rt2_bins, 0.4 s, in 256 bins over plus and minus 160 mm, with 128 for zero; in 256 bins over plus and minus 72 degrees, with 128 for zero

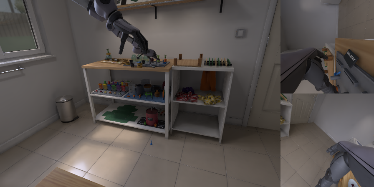R 354 -517 1130, 0 0 -100, 100 0 0, 96, tips 15 -12 123, 26 105 124, 5 106 125, -16 106 122, -40 102 103. L 321 418 942, 45 67 -59, -87 47 -13, 71, tips 15 12 123, 26 -103 125, 5 -44 74, -11 -40 66, -27 -37 60. Base. Camera 549 -1194 1206, -23 90 -37, 97 23 -6

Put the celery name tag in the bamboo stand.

0 128 128 128 128 128 128 0 128 128 128 128 128 128 128 128 128 128 128 128 128 128 128 122 101 129 146 126 141 67 128 128 128 128 128 128 128 128 128 128 128 128 128 128 128 128 128 128
